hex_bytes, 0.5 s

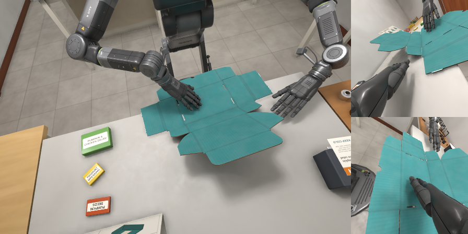R -78 654 451, -22 98 4, 95 22 -23, 29, tips 55 104 74, 27 144 97, 4 154 102, -17 145 97, -39 121 88. L 375 677 400, -19 97 -15, 76 24 60, 29, tips 55 -104 74, 26 -141 100, 4 -153 102, -18 -145 97, -40 -124 85. Base. Camera 1467, -11 87 48, 99 12 0

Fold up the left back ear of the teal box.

800800800800800800D978008008008008008008008008008008008008008008008CE7C584F8467EA791B3A80080080080080080080080080080080080080380C80A800800800
